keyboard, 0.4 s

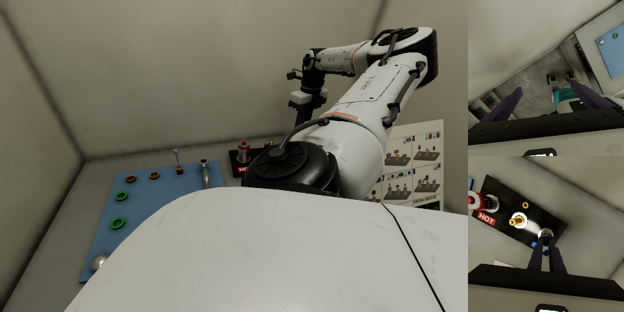R 246 389 659, -1 100 2, 87 0 50, 15. L -278 14 -237, 0 100 0, 18 0 98, 128. Base. Head -79 37. Camera 1391, 0 59 80, 100 0 0

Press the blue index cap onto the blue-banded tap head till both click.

R> f6 x15
